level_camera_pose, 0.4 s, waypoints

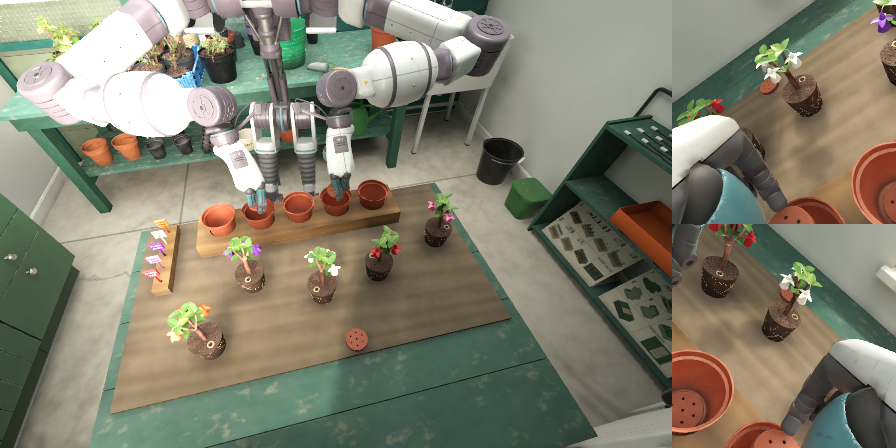R -223 585 582, -7 99 13, 46 15 -88, 28, tips 21 24 153, 22 91 155, 9 55 80. L -5 584 629, -2 99 16, -22 -16 96, 28, tips 22 -24 153, 22 -91 155, 9 -55 79. Base. Camera 733, -1 76 64, 100 1 0
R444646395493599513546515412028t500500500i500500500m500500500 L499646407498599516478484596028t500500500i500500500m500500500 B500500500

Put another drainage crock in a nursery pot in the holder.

R444647396493599514546515412013t501509498i501491499 L499647407497599516478484596013t501490499i501509499m500500501
